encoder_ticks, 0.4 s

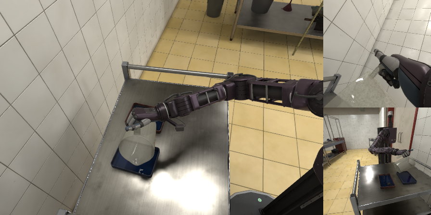R joints 22 53 -22 100 16 -16 56, 605 -321 1039, 73 32 -60, 66 -12 74, 0, tips 54 80 67, 16 34 55, 4 35 53, -7 28 53, -14 26 54. Torso joints 710. Camera 547 57 1641, -9 -61 -79, -99 17 -2
2298,2654,1801,3181,2227,1865,2685,0,54,80,67,16,34,55,4,35,53,-7,28,53,-14,26,54,710

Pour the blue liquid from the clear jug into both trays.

2165,2662,1932,3248,2327,1910,2784,0,54,80,67,16,34,55,4,32,56,-9,30,51,-12,24,55,710
